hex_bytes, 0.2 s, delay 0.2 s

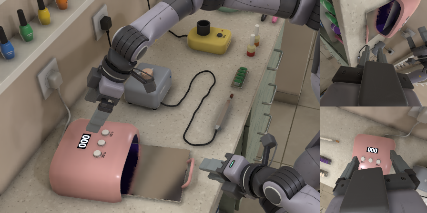R -195 705 746, -51 86 -7, -15 -1 99, 94. L 76 784 625, -59 51 63, -58 -81 11, 25. Camera 882, -3 68 73, 100 5 0

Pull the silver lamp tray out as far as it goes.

7FA8017FF8008008000007FF800800800800800BBB
